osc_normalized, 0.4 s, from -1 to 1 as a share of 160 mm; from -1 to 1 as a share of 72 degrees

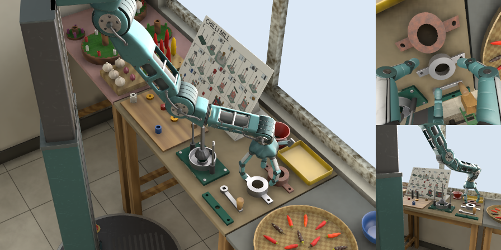R 510 -102 61, -7 -14 -99, -46 -87 16, 89, tips 0 -53 153, 46 26 153, -45 26 152. Base. Camera 38 -1448 1590, 12 72 -68, 99 -17 0

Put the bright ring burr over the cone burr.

[0.001, 0.005, -0.121, 0.000, 0.000, 0.000, -0.21, 0.000, 0.000, 0.000, 0.000, 0.000, 0.000, 0.000, 0.000, 0.000, 0.000, 0.000, 0.000]
